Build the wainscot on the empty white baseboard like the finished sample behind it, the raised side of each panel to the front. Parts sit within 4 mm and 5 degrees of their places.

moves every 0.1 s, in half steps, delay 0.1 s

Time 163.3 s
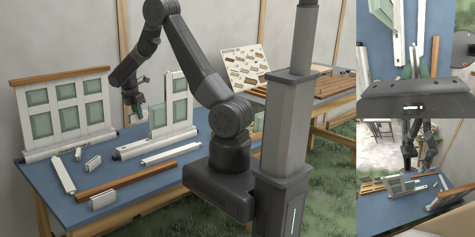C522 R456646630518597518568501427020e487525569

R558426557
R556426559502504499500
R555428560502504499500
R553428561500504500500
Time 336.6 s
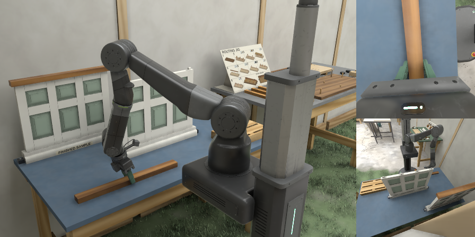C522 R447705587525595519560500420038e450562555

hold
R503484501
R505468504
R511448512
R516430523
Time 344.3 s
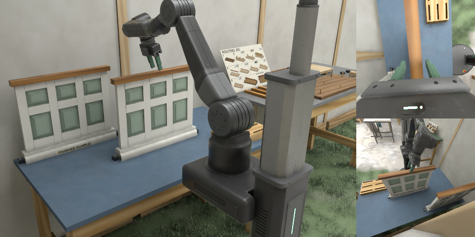C522 R473601679525595520562500422053e499529586

R513444484
R525454466
R540462449
R552466434
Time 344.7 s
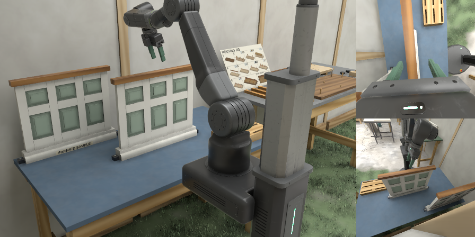C522 R477590674524595520562500422079e503524582

R557472428
R556478429
R550484438
R540488449
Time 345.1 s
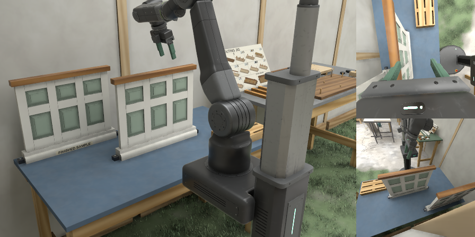C522 R489585659524595520562500422080e513512567

R530492463
R519494475
R512496485
hold
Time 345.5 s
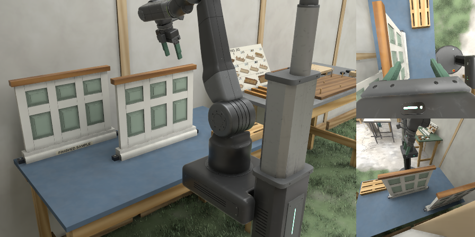C522 R495583652524595520562500422080e519507560

hold
hold
hold
hold
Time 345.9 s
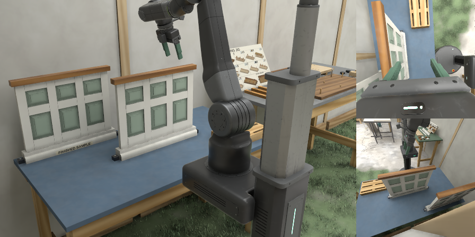C522 R495583651525595520562500422080e520507559

hold
hold
hold
hold
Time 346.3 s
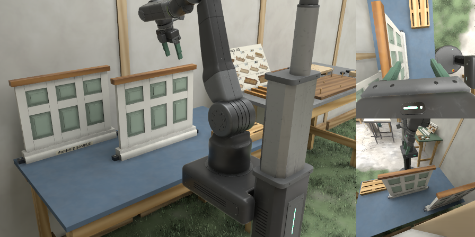C522 R495583651525595520562500422080e520507559

hold
hold
hold
hold
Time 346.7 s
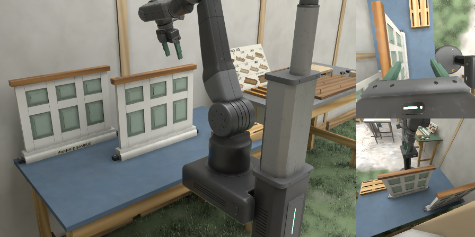C522 R495583651525595520562500422080e520507559

done
